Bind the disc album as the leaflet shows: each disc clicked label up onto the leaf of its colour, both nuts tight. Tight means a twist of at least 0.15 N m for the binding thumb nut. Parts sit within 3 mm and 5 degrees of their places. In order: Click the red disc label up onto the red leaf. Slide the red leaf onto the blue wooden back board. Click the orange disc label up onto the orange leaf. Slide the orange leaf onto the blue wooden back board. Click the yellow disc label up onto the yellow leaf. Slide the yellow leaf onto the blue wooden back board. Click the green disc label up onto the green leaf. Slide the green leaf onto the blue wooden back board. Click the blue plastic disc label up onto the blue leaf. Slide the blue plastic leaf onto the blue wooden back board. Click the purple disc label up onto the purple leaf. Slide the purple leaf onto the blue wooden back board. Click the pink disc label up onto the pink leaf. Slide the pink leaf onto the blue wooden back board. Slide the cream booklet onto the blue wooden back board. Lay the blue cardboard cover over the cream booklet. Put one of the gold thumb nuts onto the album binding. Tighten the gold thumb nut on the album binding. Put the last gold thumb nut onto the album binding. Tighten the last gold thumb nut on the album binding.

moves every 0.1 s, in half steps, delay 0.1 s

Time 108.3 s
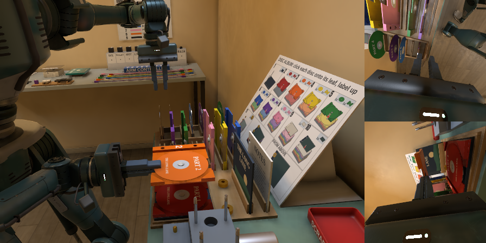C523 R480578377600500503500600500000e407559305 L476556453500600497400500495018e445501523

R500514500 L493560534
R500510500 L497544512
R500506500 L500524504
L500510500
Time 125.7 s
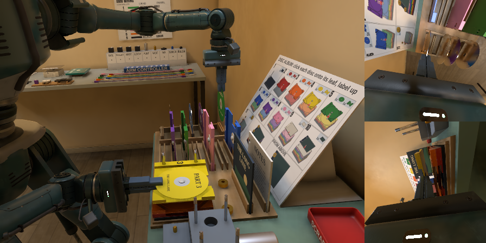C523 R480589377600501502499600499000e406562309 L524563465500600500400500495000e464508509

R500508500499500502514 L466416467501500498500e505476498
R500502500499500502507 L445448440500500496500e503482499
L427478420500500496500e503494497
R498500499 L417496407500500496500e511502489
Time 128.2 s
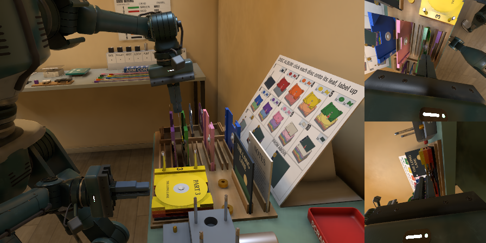C523 R472592376600503502497600499004e402563307 L489565423510599501401510495000e474514497

L506546500499500502500
L506532500500500504500
L509518499501500507500
L511508500500500511500
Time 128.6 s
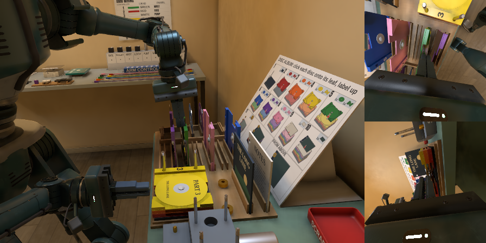C523 R472592376600503502497600499004e402563307 L490574423508600501400508495000e473517497

L511502500499500513500
L511498500500500511500
L511498500499500508500
L511500500
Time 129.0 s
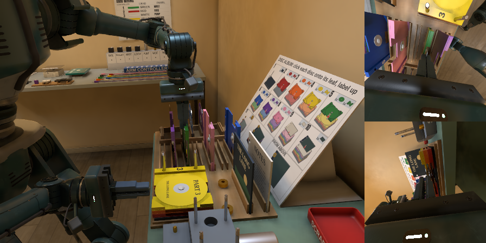C523 R472592376600503502497600499004e402563307 L493575423500600501400500495000e474518495

L511500500499500502500
L508500501501500503500
L508500501
L506502500
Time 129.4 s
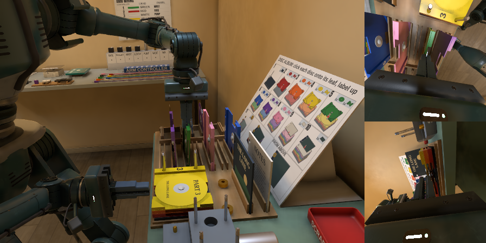C523 R472592376600503502497600499004e402563307 L494575423496600500400496495000e474518495

hold
hold
R496490500 L503500499
R491478501499500497500 L500498500500500496500
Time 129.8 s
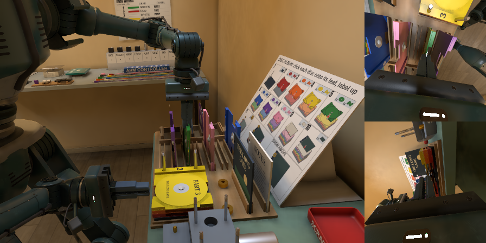C523 R472592377600503502497600499004e402563307 L494575423495600500400495495000e474518495

R486460498490496487500 L496490500500500494500
R480444496478492476516 L494476500500500494500
R478432495460488460500e512478470 L496450500500500494500
R479426498447484445500e523468466 L497426501
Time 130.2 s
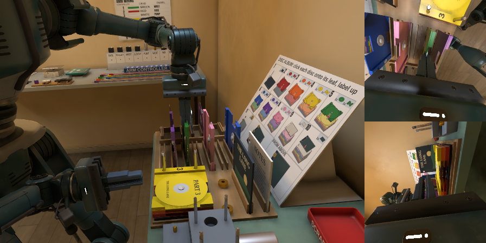C523 R469584376600494506506599491005e401561304 L493573423498600500400498496000e474517495

R478422500439480438500e525460461 L498400499
R477426499436480435500e525450454 L496384498497500501500
R474428500435480432500e526442452 L493382495492504503500
R473430502437480433500e525432450 L489396491485510505500
